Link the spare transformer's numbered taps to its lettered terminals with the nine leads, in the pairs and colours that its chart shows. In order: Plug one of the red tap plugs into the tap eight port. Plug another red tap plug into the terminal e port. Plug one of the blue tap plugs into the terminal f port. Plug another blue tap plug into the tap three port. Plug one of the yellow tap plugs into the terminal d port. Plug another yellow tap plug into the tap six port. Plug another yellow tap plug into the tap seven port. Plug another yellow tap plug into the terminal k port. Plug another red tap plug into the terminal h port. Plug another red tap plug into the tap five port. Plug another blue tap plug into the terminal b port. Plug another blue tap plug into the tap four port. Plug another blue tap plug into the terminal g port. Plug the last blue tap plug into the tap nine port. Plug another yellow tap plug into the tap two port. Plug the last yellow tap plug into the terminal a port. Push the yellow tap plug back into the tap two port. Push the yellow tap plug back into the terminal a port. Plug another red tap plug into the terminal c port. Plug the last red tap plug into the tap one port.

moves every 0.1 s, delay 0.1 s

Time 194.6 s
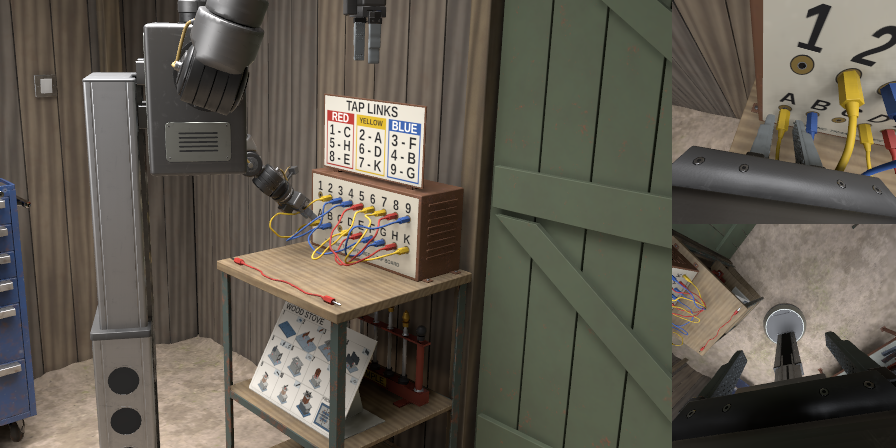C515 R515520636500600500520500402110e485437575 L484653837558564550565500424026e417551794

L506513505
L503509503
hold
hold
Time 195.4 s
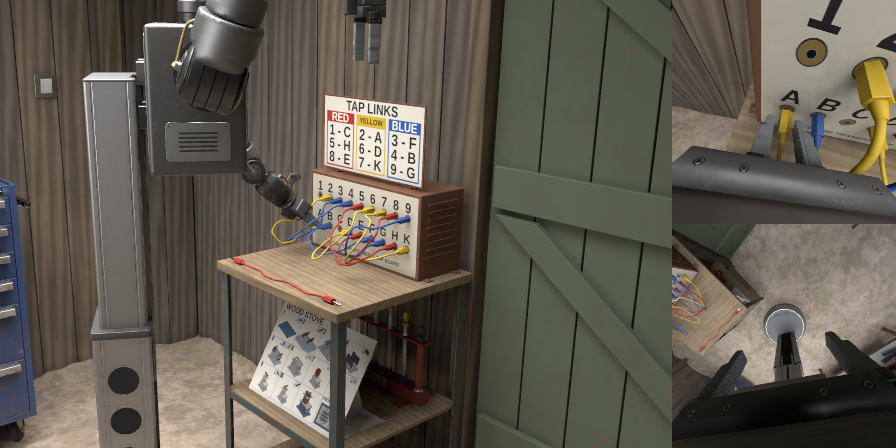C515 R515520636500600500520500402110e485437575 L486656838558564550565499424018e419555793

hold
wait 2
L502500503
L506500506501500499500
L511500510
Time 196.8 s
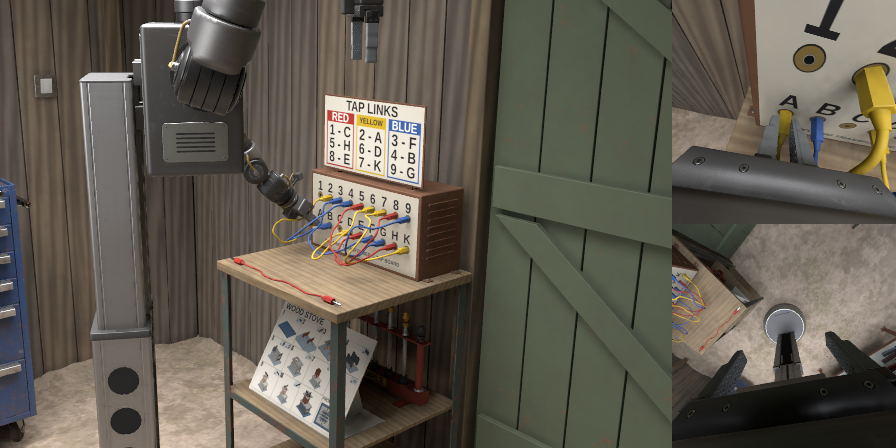C515 R514519635500600500520500402110e485437574 L487656839558564550565500424015e420557793

L498500498
R501500501 L498500498
hold
L496497498
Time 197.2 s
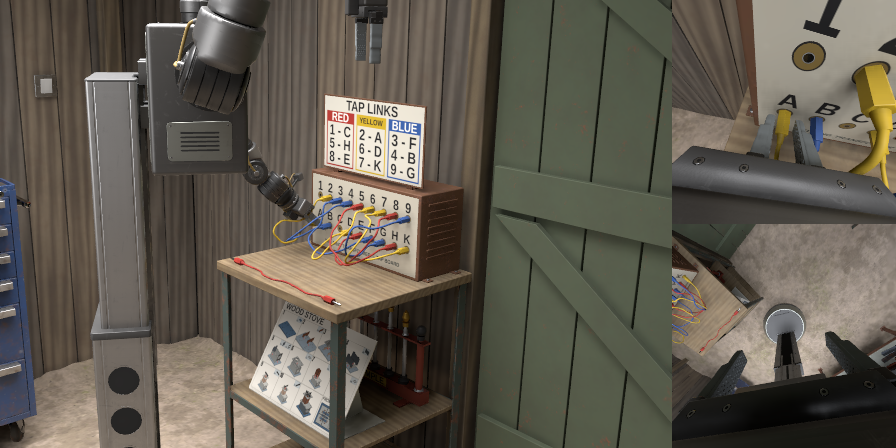C515 R516520636500600500519500402110e485437575 L487657839559564550565499424026e419556793

L490491493
L482483487
L475474480
R500500499 L472469475
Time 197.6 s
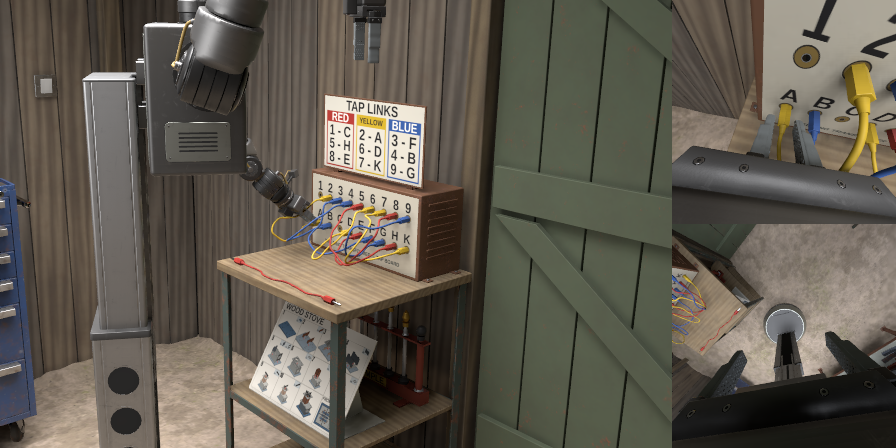C515 R516520636500600500520500402110e485437575 L482652835558564550565499424026e413547795

L471465472
L471465472
L471467473500498500500
L471470473500495500500
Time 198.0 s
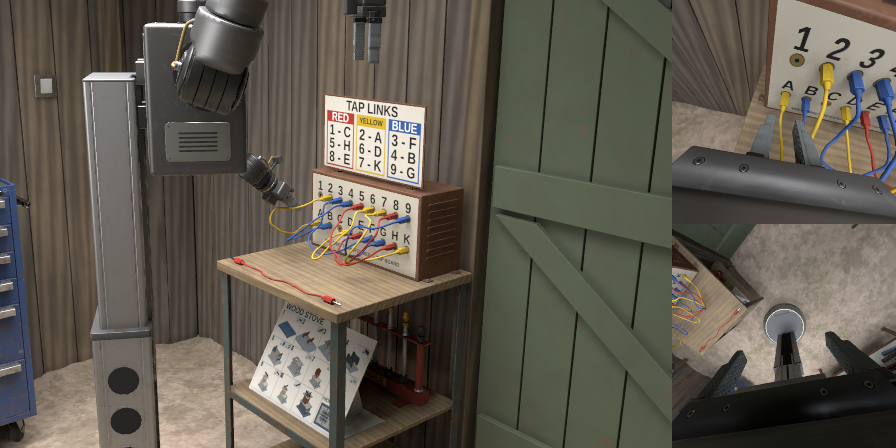C515 R515520636500600500520500402110e485437575 L469638824558564550566500424026e407532797

L477479474500487500500
L484489477500478500500
L490498479500473500500
L492504481500471500500
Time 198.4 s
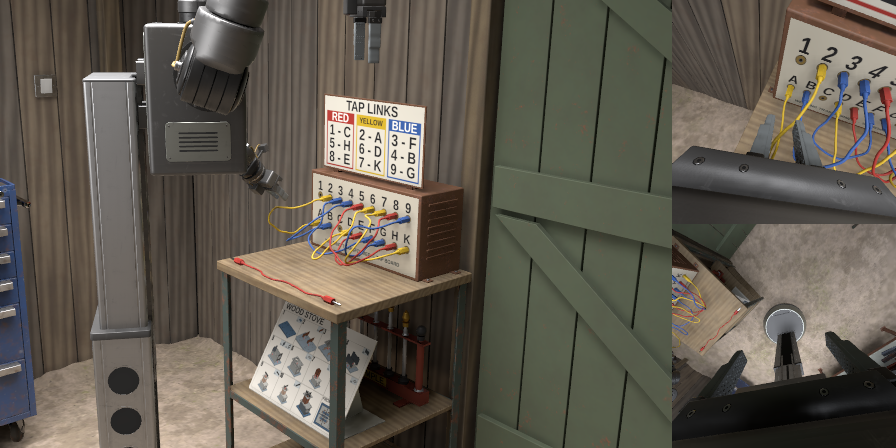C515 R515520636500600500520500402110e485437575 L460630814545564562581500441026e406531797

L492509481500471500500
L491513482500473500500
L493512486500480500500e504526496
L494509491500487500500e494521495
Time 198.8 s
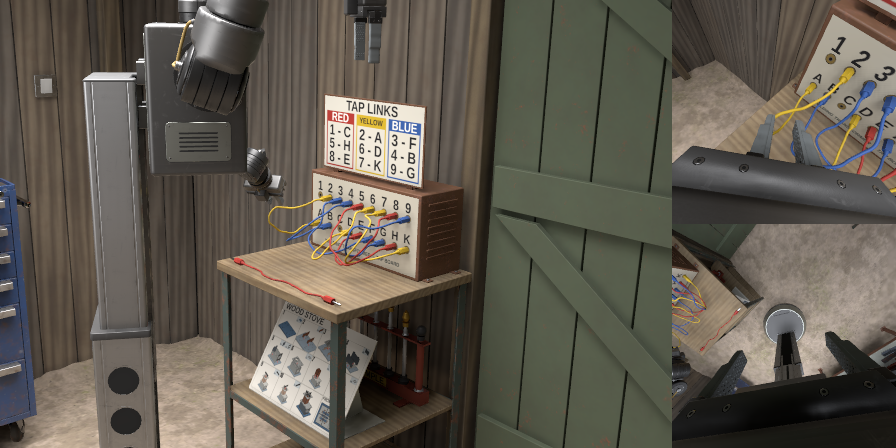C515 R516520636500600500520500402110e485437575 L457634806519564574597499475026e410543796

L493506494500490500500e491518495
R499500499 L492506494500491500500e492518494
L495506495500491500500e495519494
L495507494500491500500e498518494
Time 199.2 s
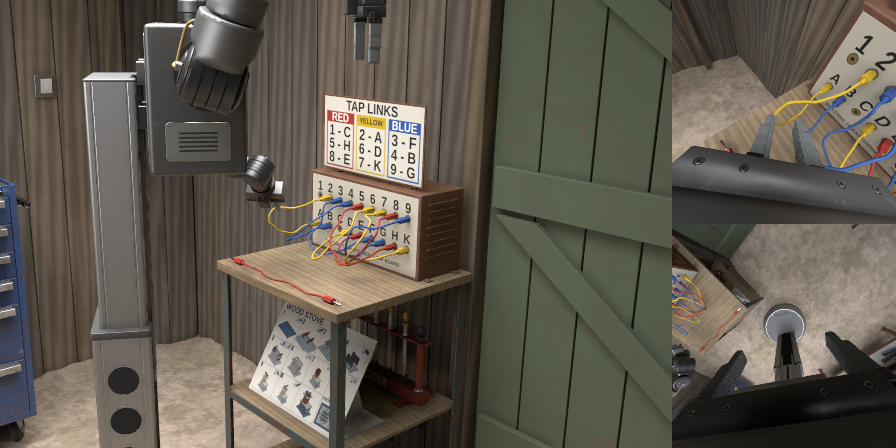C515 R515520636500600500520500402110e485437575 L454637804508564576599499490026e406551793

L493511491500487500500
L488518486500480500500
L483525481500474500500
L481527478500472500500
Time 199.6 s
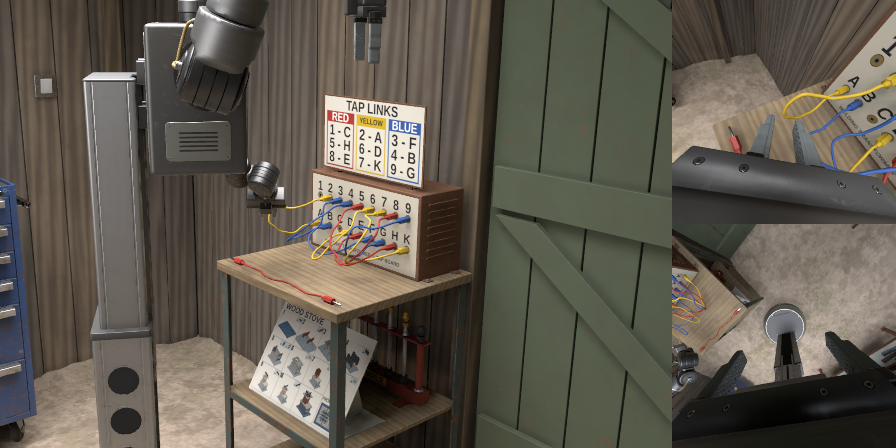C515 R516520636500600500520500402110e485436575 L450643799491565576599499512026e407564788

L482526478500471500500
L482526478500471501500
L482528480500474501500
L484533484500478500500
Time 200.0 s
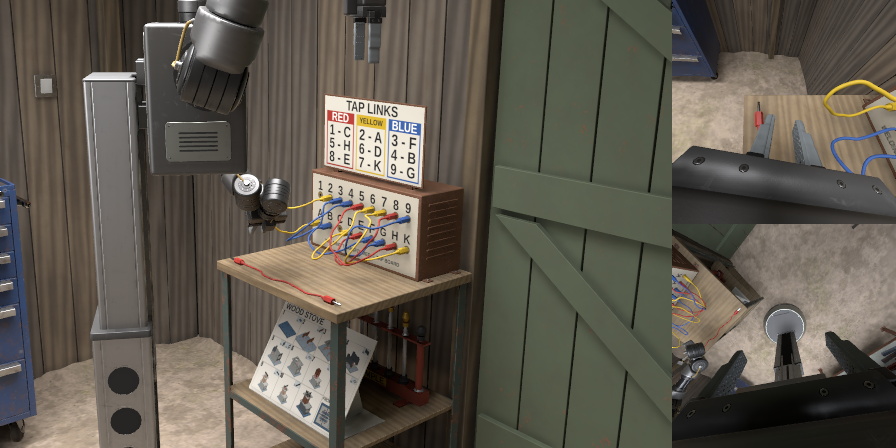C515 R516520636500600500520500402110e485436575 L443654791461565566586500551026e408581778

L487534492500485500500
L491532499500492500500
L495523503
L498511502
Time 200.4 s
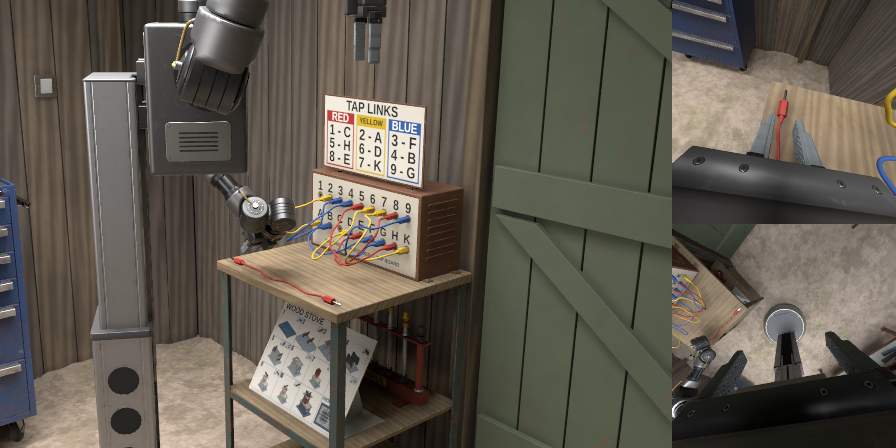C515 R516520636500600500520500402110e485436575 L438667788449564557575500566026e407592768

hold
hold
L494501508500501500500
L487503515
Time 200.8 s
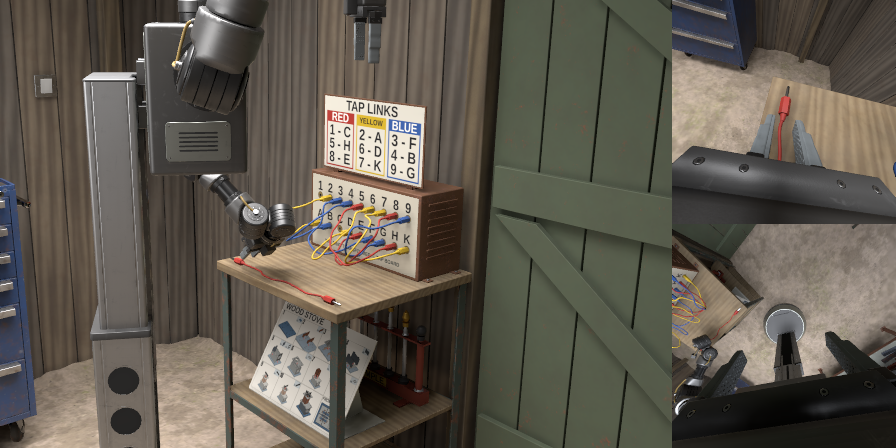C515 R516520636500600500520500402110e485436575 L438669788450565558575500566026e406593767

L484507518501501500500
L486511515
L491515510
L495516505
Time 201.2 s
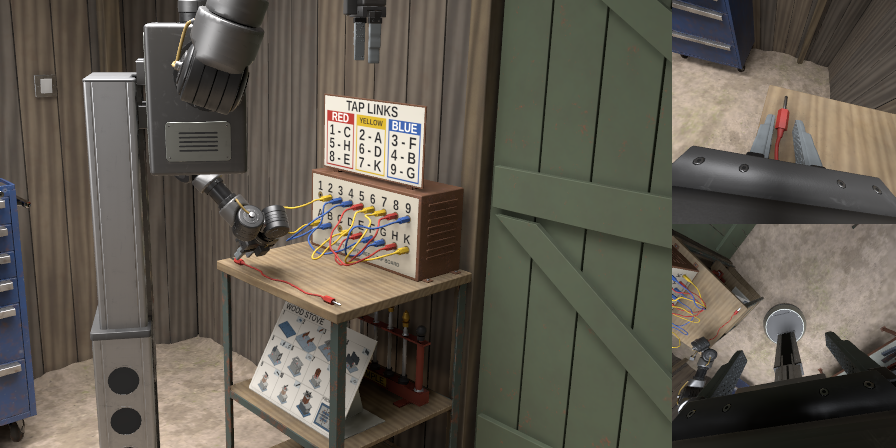C515 R515520636500600500520500402110e485436575 L432672795450564559576500565026e401595763

L499511502
L500504501500501500474
hold
hold
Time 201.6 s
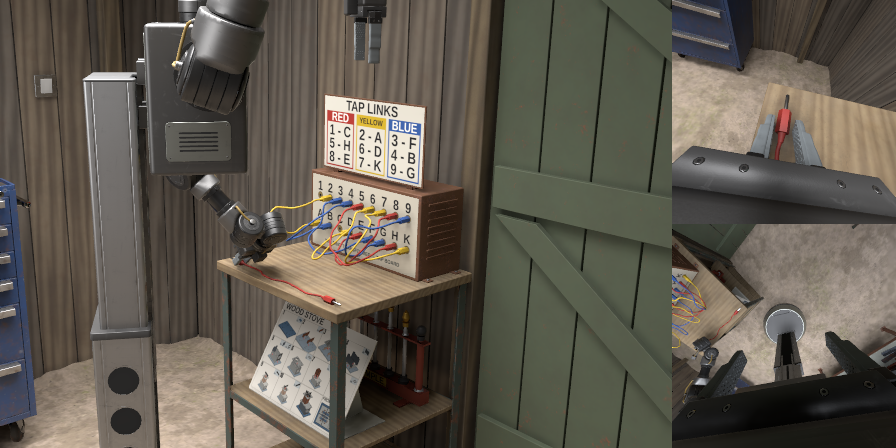C515 R516520636500600500520500402110e485436575 L431676796451564559577500564026e401597760

hold
hold
hold
Le494498500
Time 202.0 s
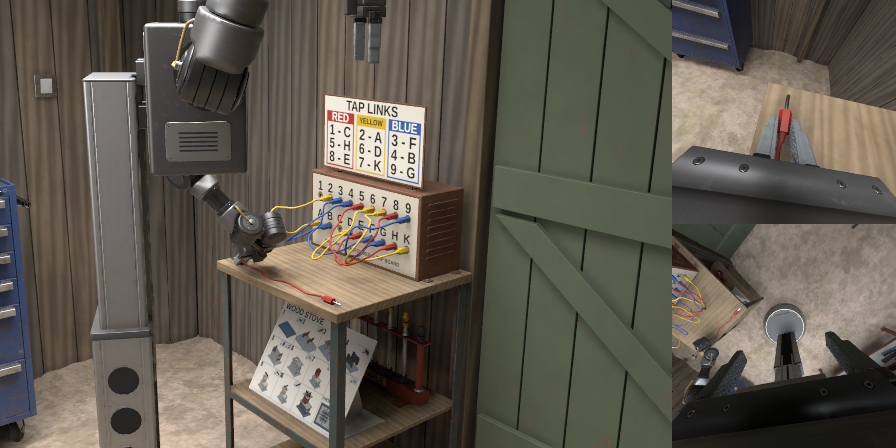C515 R516520636500600500520500402110e485436575 L431676796451564559577500564017e401597760

hold
Le490497500
hold
Le491498500
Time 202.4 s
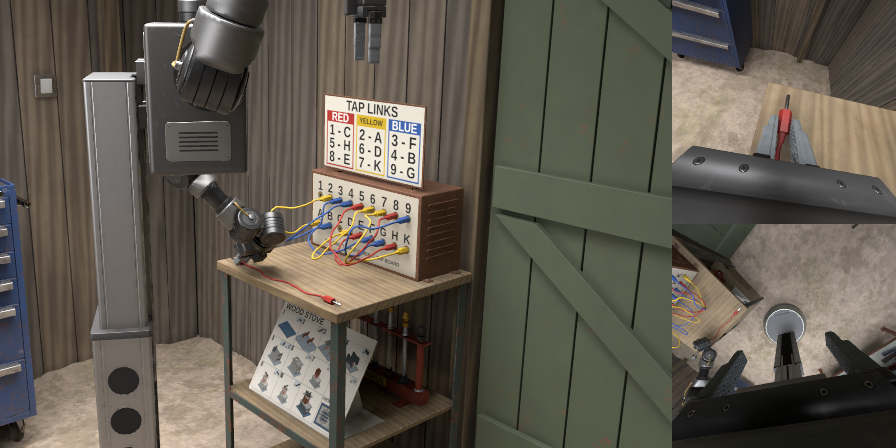C515 R515520636500600500520500402110e485436575 L431676796451564559577500564017e398596760

hold
L500497500e492497499
L500486499e490493503
L501474499499502500500
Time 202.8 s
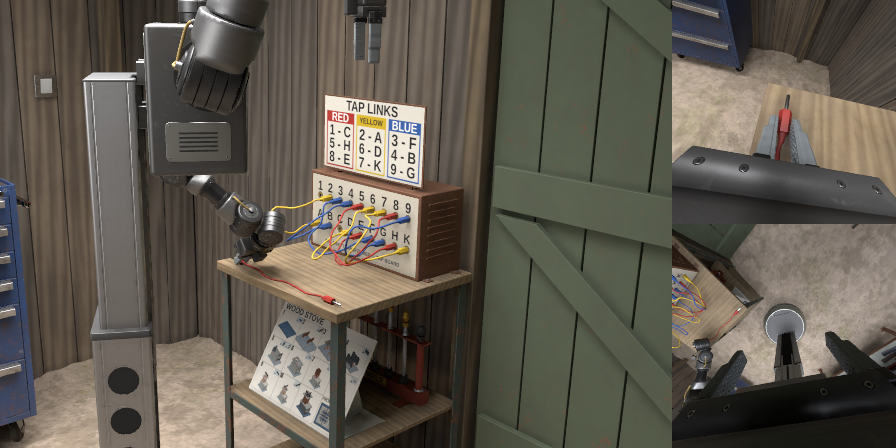C515 R516520636500600500520500402110e485436575 L431674796451564559577500564017e395594761

L505466499498510500500
L508464499497518500500
L511467498496524500500
L513469498495526500500
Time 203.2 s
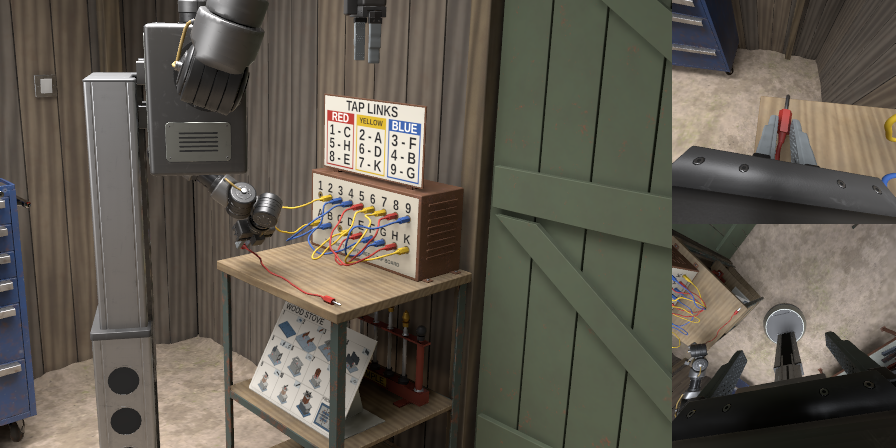C515 R515520636500600500520500402110e485437575 L434660795465567566589501546017e388583769

L513470497494527500500
L514470497494527500500
L513471497495527500500
L514470497495528500500
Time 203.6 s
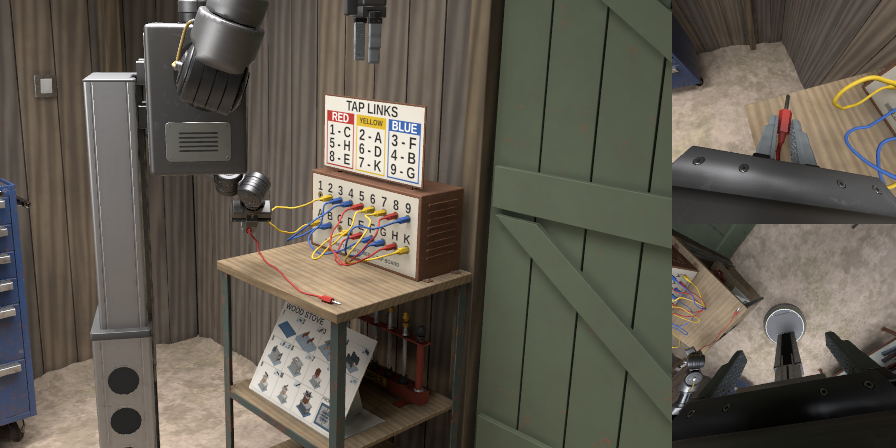C515 R515520636500600500520500402110e485437575 L440647794491572569600504509017e384566779

L514470496495527500500
L514471495495527500500e489457510
L515474495495525499500e472473494
L513475497496523499500e454491475
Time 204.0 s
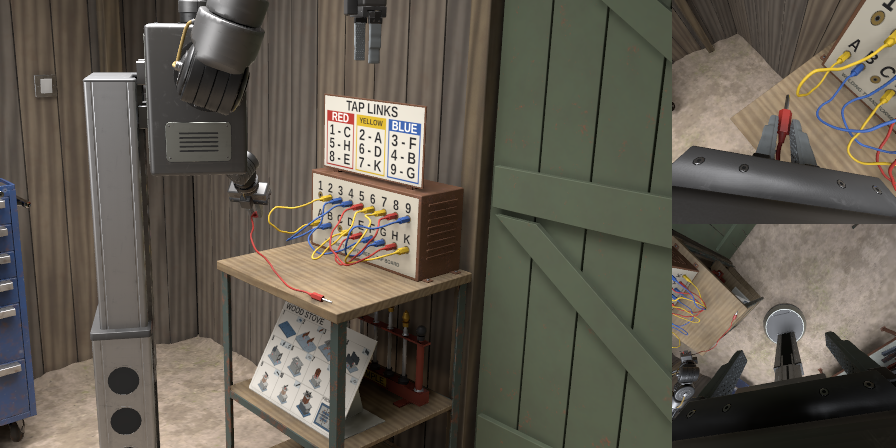C515 R516520636500600500520500402110e485437575 L446636792516577561596503471017e378550783

L517473503498523499500e456503469
L522474507500525498500e466508471
L534478513503524496500e480521476
L544484521506521494500e492543474
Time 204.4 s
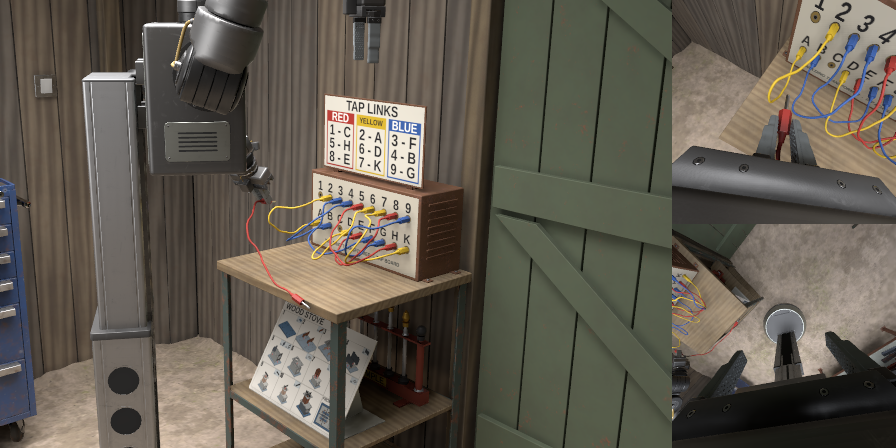C515 R515520636500600500520500402110e485436575 L455626794538577552580500440017e365552773

L549490526508517492500e504561470
L550494527508514491500e515557477
L546500527507510492500
L542507528505506495500
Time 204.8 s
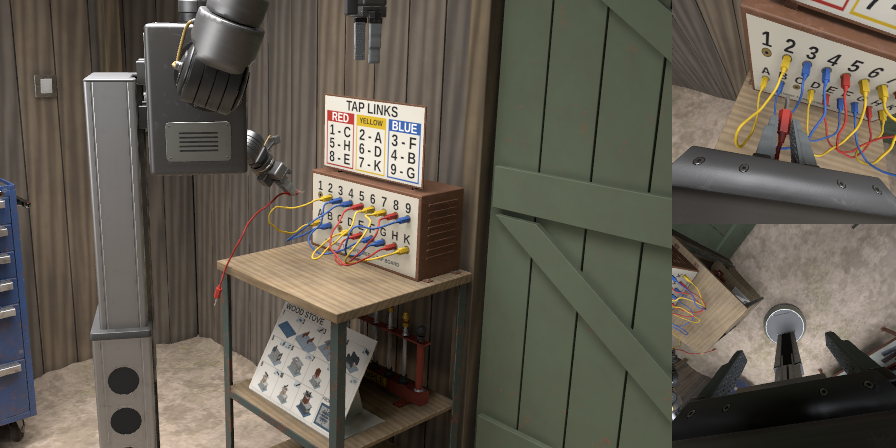C515 R515520636500600500520500402110e485436575 L475624805556566549566499425017e370573765

L534512525503502498500
L528513522
L517510515
L507505507500500500500
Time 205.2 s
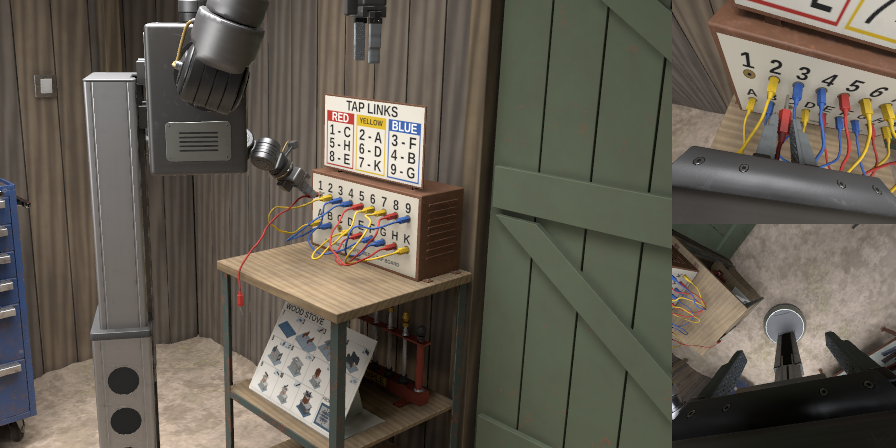C515 R516520636500600500520500402110e485436575 L487628814558564550565500424017e381578769

hold
L499499499
hold
hold
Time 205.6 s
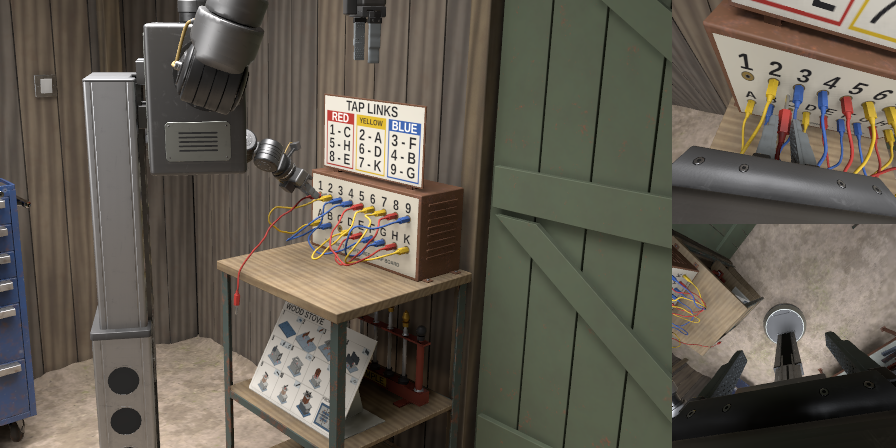C515 R515520636500600500520500402110e485436575 L487629814559564550565500424017e381578769

hold
hold
hold
hold
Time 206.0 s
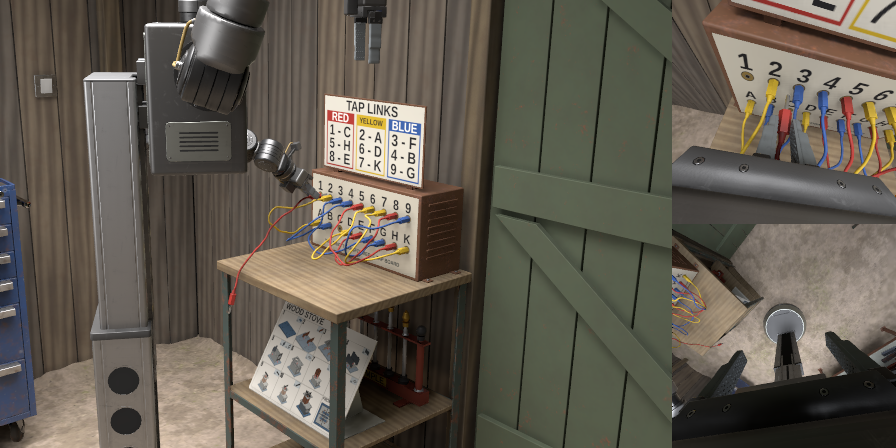C515 R516520636500600500520500402110e485436575 L487629814559564550565500424017e381578769

hold
hold
hold
hold
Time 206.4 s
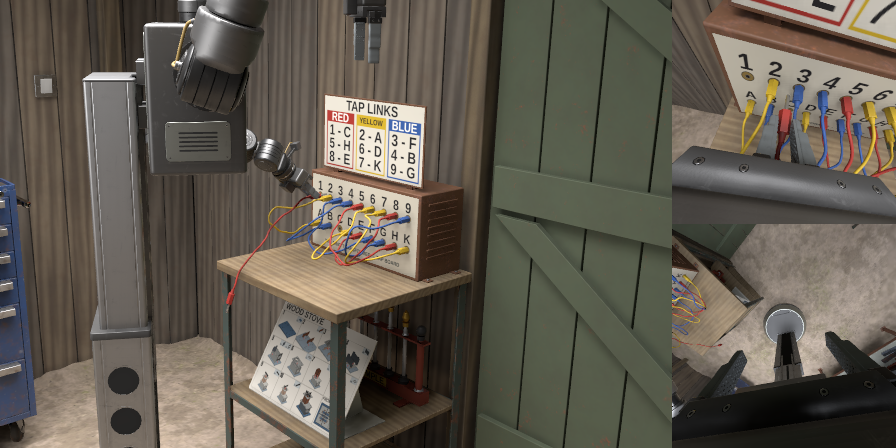C515 R516520636500600500520500402110e485436575 L487629814559564550565500424017e381578769

hold
hold
hold
hold
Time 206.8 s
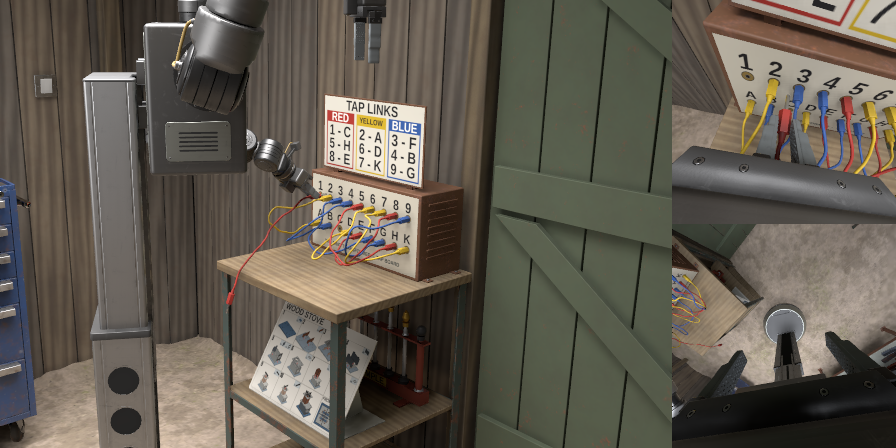C515 R515520636500600500520500402110e485436575 L487629814559564550565500424017e381578769

hold
hold
hold
hold
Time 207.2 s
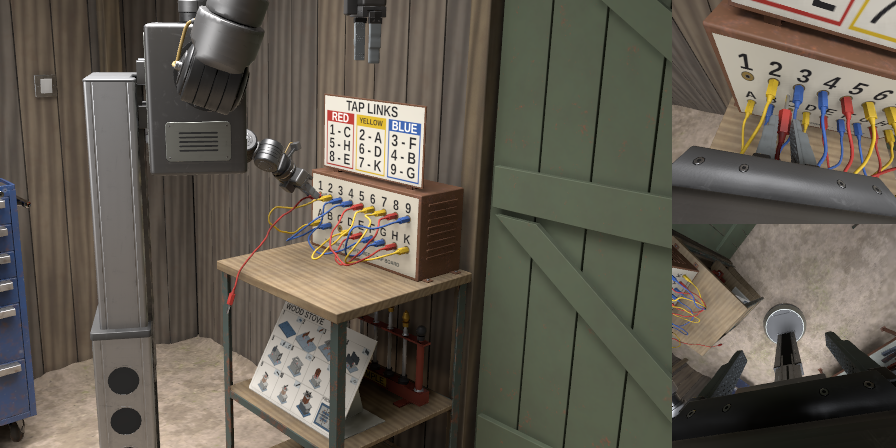C515 R516520636500600500520500402110e485436575 L487629814559564550565500424017e381578769

hold
hold
hold
hold
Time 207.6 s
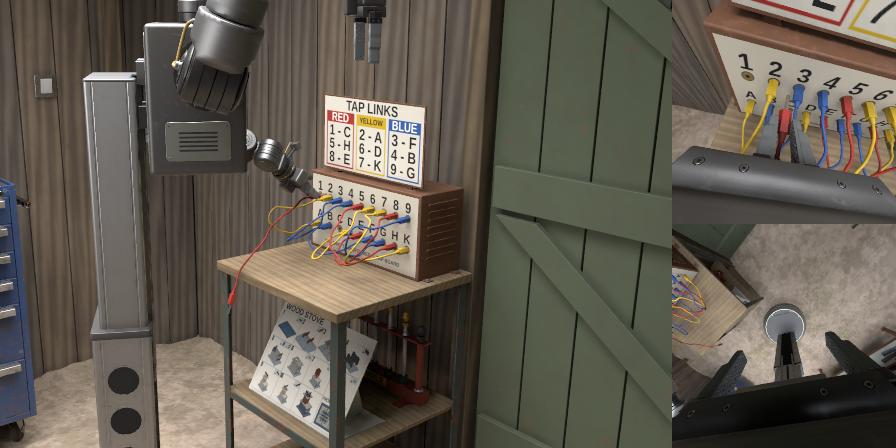C515 R516520636500600500520500402110e485436575 L487629814559564550565500424017e381578769

hold
hold
hold
hold
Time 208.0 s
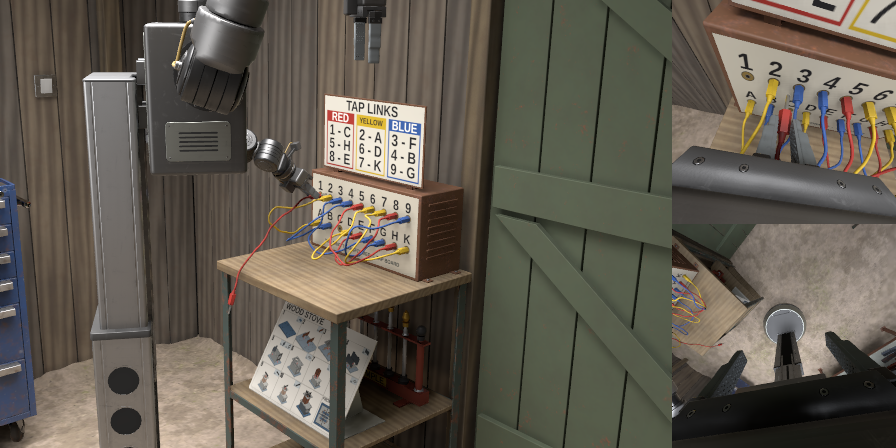C515 R516520636500600500520500402110e485436575 L487629814559564550565500424017e381578769

hold
hold
hold
hold
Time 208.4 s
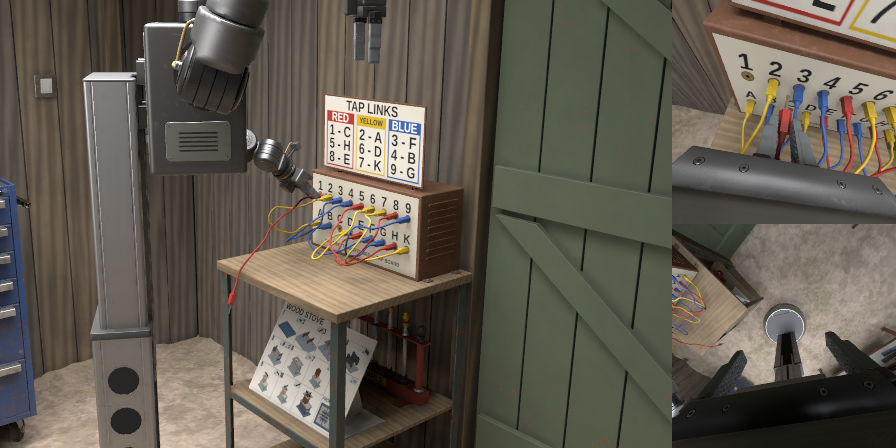C515 R516520636500600500520500402110e485436575 L487629814559564550565500424017e381578769

L500511500
L500522501
L500531501
L501533501499501500500
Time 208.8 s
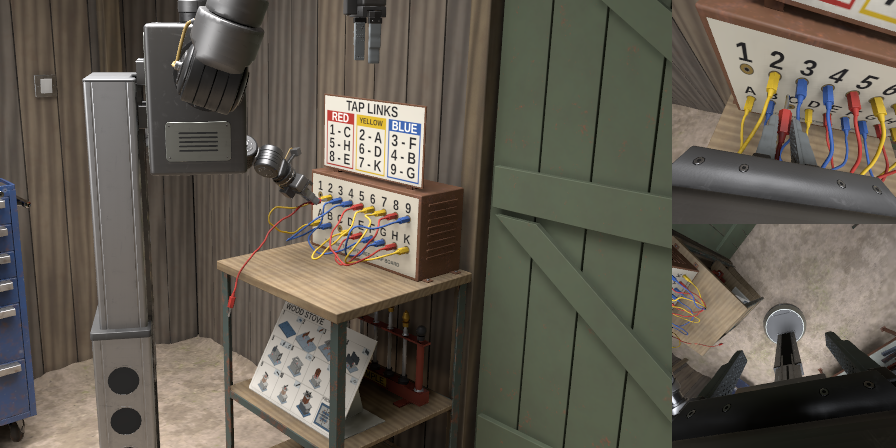C515 R515520636500600500520500402110e485436575 L487636814558564550565500424017e382582767

L506532500
L511529499e516520490
L515526498
L516524498
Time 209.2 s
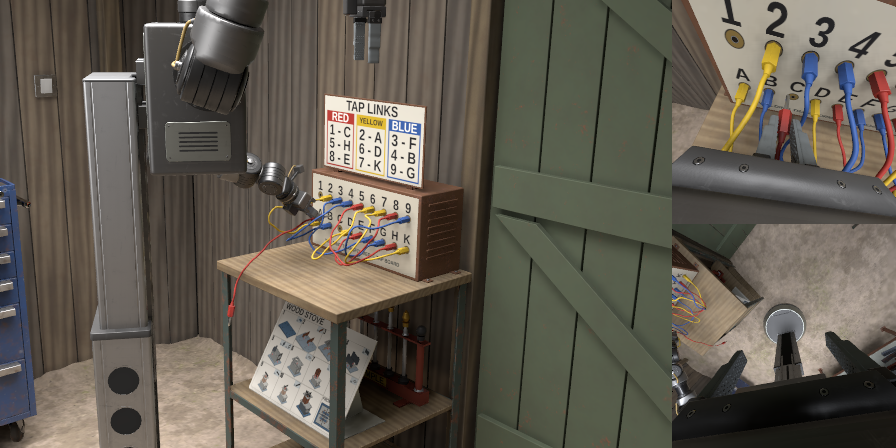C515 R515520636500600500520500402110e485436575 L491649814559565548564499423017e388590763

L513522499
L509520499
L504513500
hold
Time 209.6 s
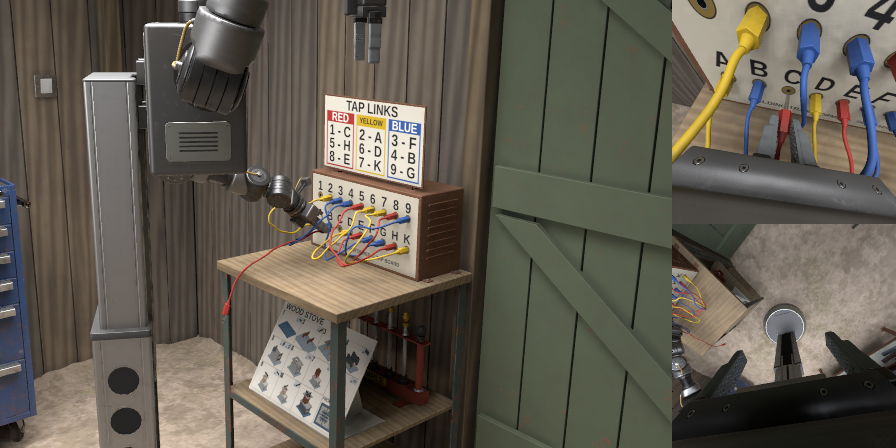C515 R516520636500600500520500402110e485436575 L495656814559565549564499423017e394594761

hold
hold
hold
hold
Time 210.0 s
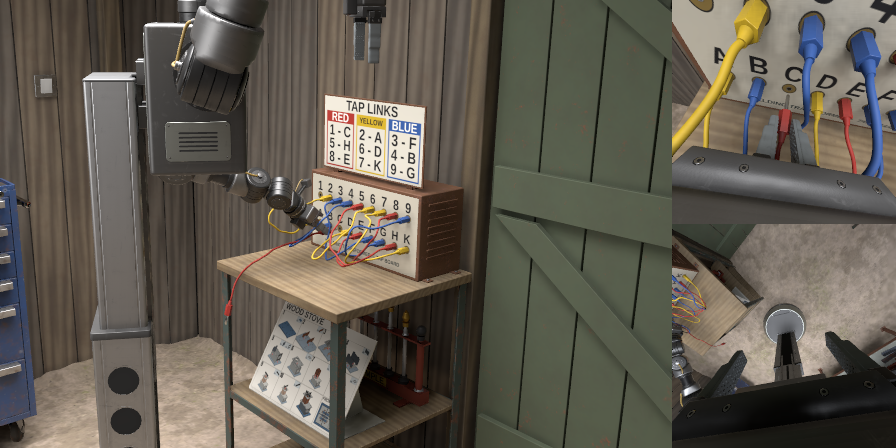C515 R515520636500600500520500402110e485436575 L495656814559565549564499423017e394594761

hold
hold
hold
hold
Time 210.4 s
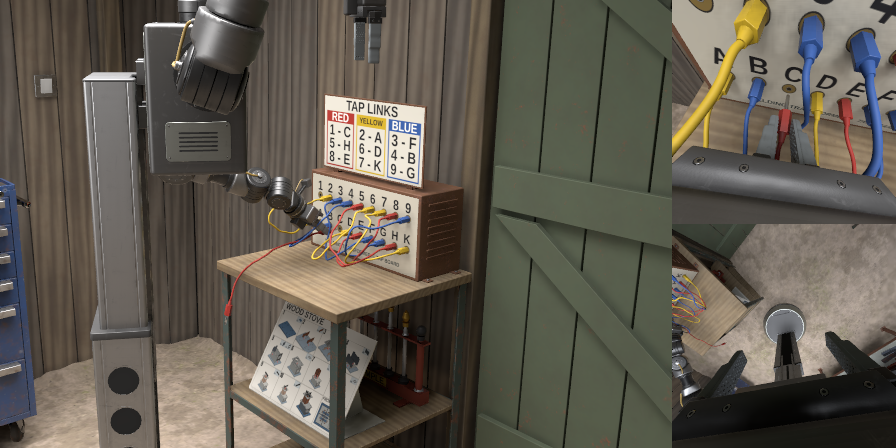C515 R515520636500600500520500402110e485436575 L495656814559565549564499423017e394594761

hold
hold
hold
hold
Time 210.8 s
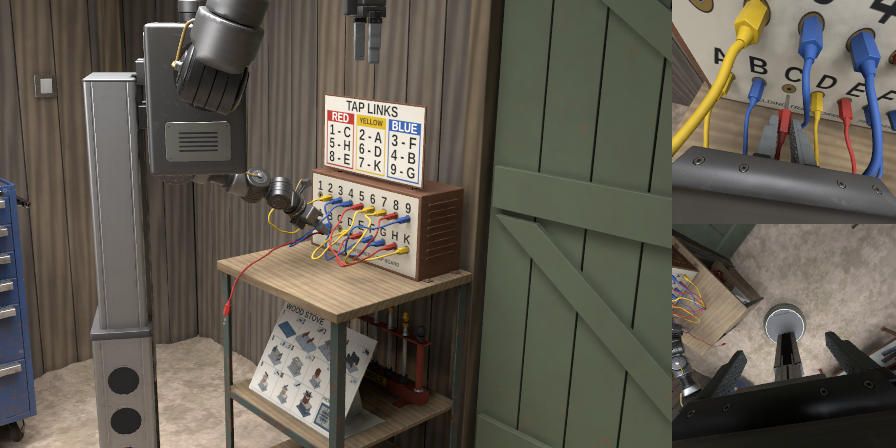C515 R516520636500600500520500402110e485436575 L495656814559565549564499423017e394594761

hold
hold
hold
hold
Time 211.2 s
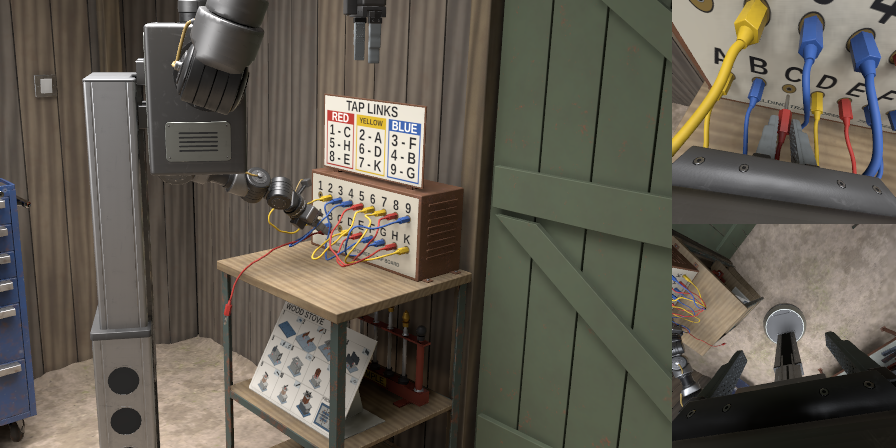C515 R515520636500600500520500402110e485436575 L495656814559565549564499423017e394594761

hold
hold
hold
hold
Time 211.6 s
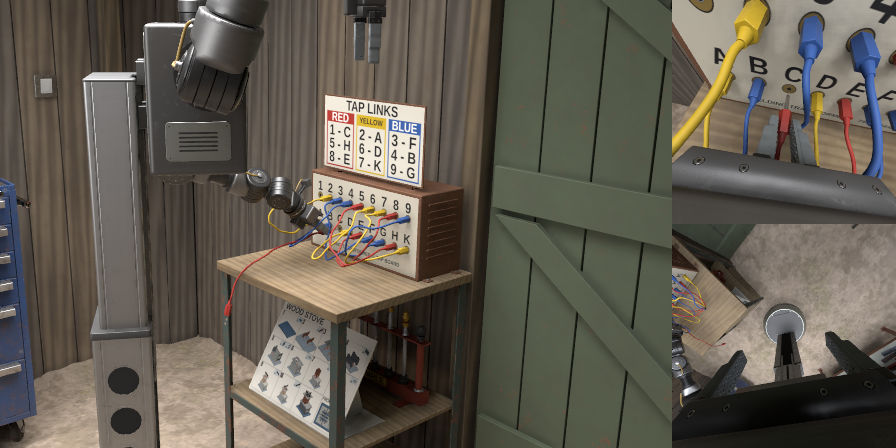C515 R515520636500600500520500402110e485436575 L495656814559565549564499423017e394594761

L502500501501500500500
L505501503
L507501505
L508500507
L511500509
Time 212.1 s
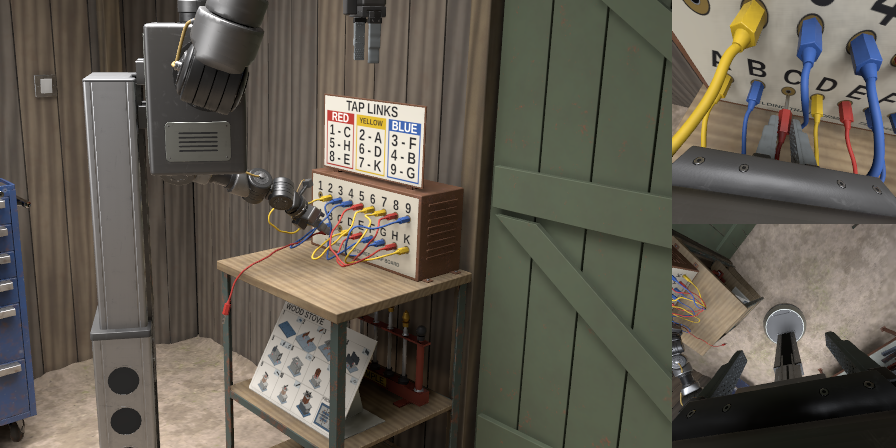C515 R515520636500600500520500402110e485436575 L496657815559564549564500423017e397594762

L513500511
L514500512501499500500
L515499512
L516499514501499499500
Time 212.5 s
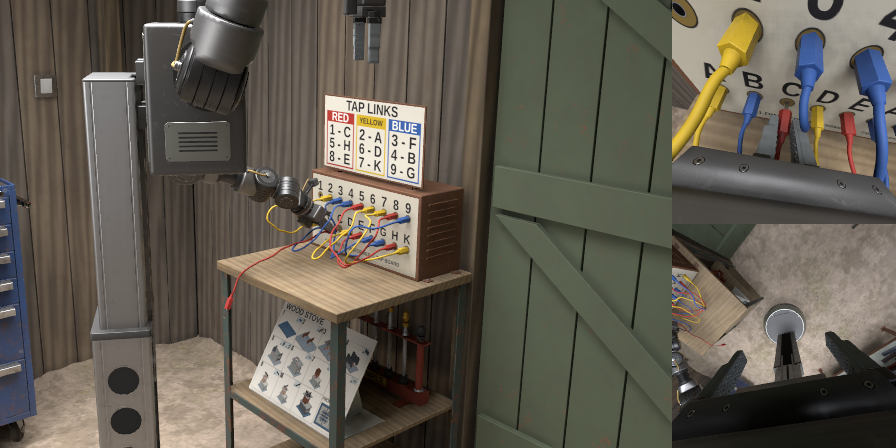C515 R515520636500600500520500402110e485436575 L501657819558564550564501423017e402595764

L519499517
R504501503 L519499516502500497500
L515499513
hold
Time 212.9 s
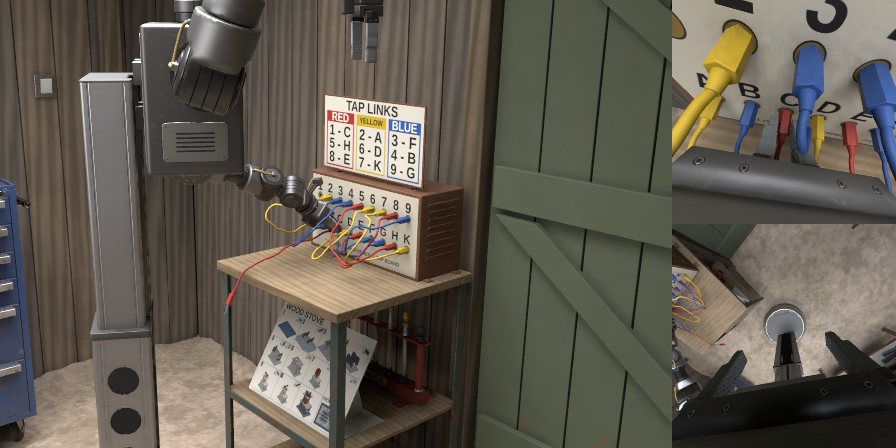C515 R515520635500600500520500402110e485436574 L503657821558565550564501423017e405595765

hold
hold
hold
hold
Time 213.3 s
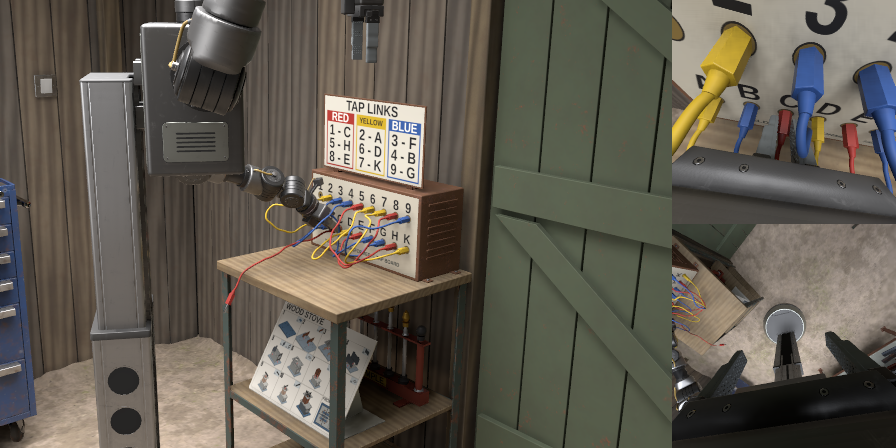C515 R514520635500600500520500402110e485436574 L503657821558565550564501424017e405595765

hold
hold
R504501504 L511499509
hold
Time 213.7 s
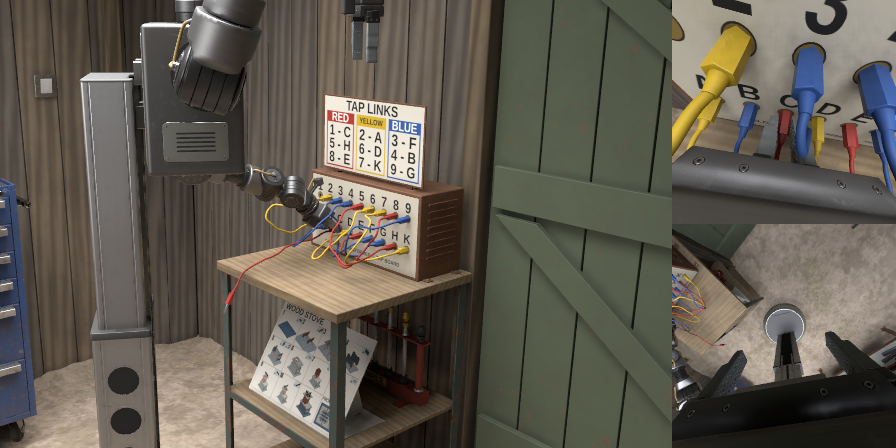C515 R514519635500600500520500402110e485436574 L503657821558565550564501424017e405595765

hold
hold
L505499504501500498500
L499499499500500499510e494502496
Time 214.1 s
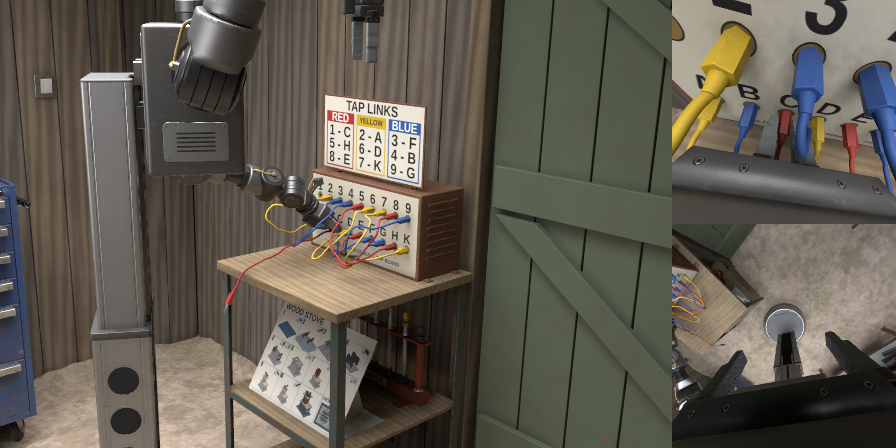C515 R514519635500600500520500402110e485436575 L503657821558565550564501424017e405595765

L498499498500500500509
L499499497
hold
L497498497
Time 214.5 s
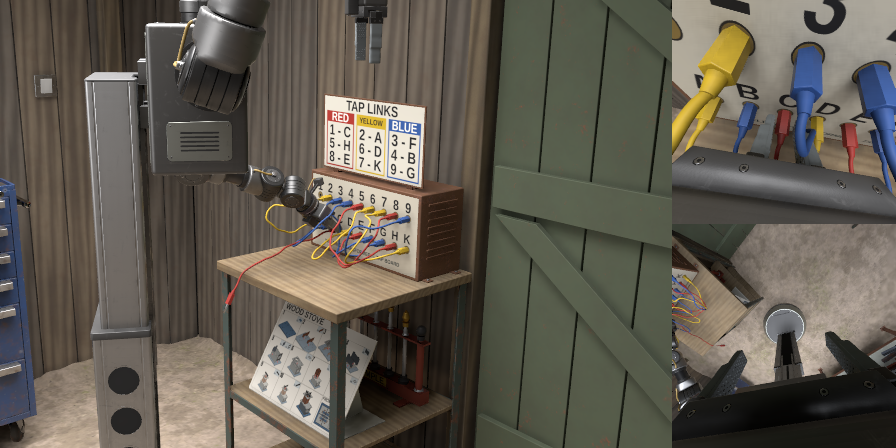C515 R516520636500600500519500402110e485436575 L503656821558564549564501423026e404595764

L490491493
L483482486
L477473479
L472467475
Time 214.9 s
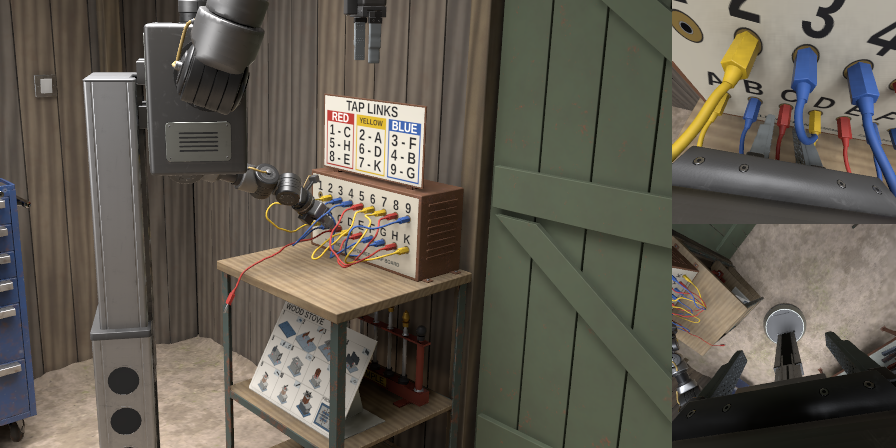C515 R516520636500600500520500402110e485437575 L498652817558565550564501424026e394592764

L470465473500500499500e460482496
L469466473499499499500e461482493
L467471473496496498500e462484489
L466475474492491496500
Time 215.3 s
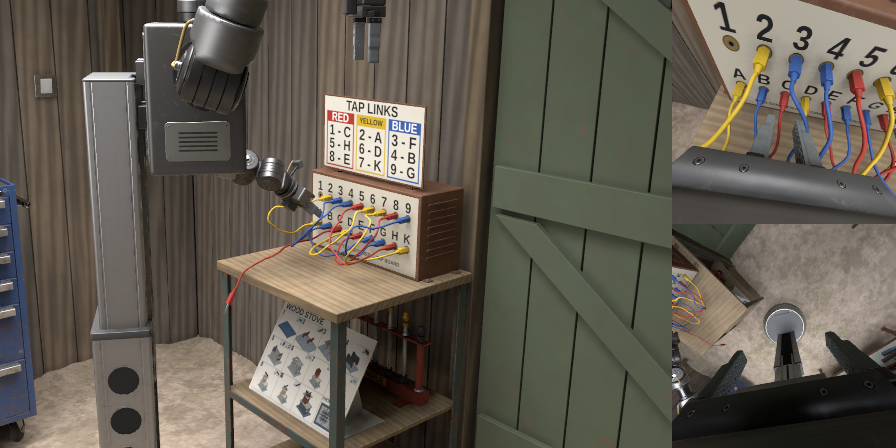C515 R515520636500600500520500402110e485436575 L485638806558564550565499424026e378584761

L465485477487484494500
L465494479482479492500
L466500481480476491500
L468501482479476490500
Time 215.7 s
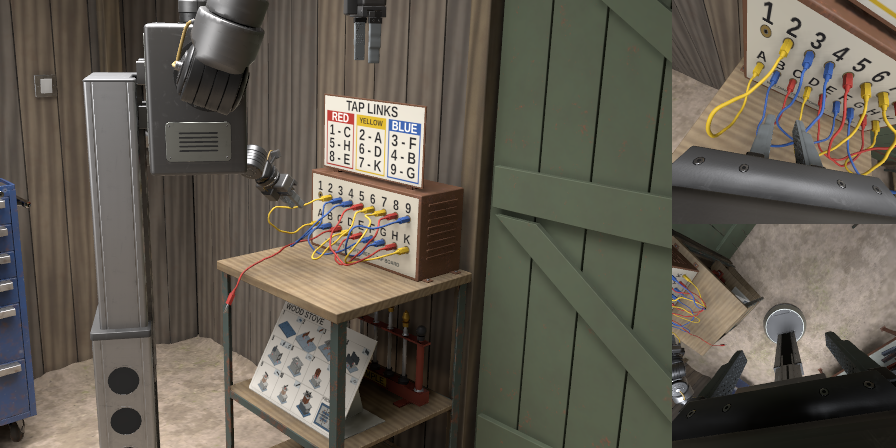C515 R515520636500600500520500402110e485437575 L471633796553569549580479443026e366580755

L468502482479475490500
L467502482479475491500
L467502481479476491500
L469502481480476491500e481489485
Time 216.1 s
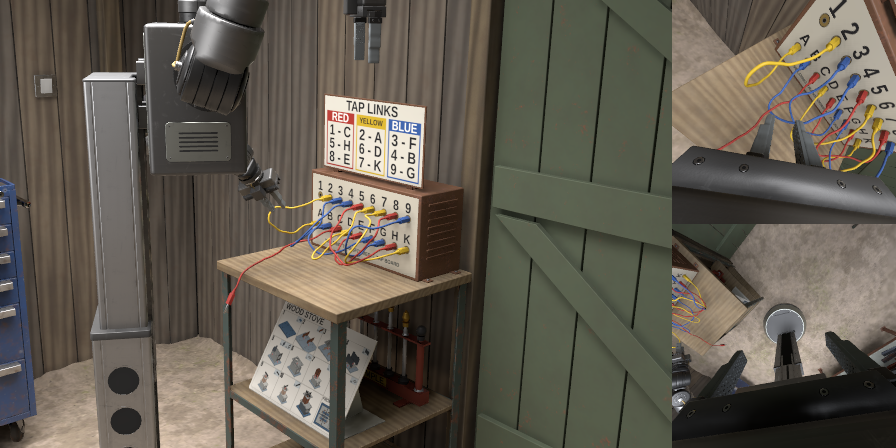C515 R516520636500600500520500402110e485437575 L458633789546576545588457483026e358573752

L469504481480475491500e484504471
L470506481480474491500e487512465
L474509483482474492500e490508473
L478514485483473493500
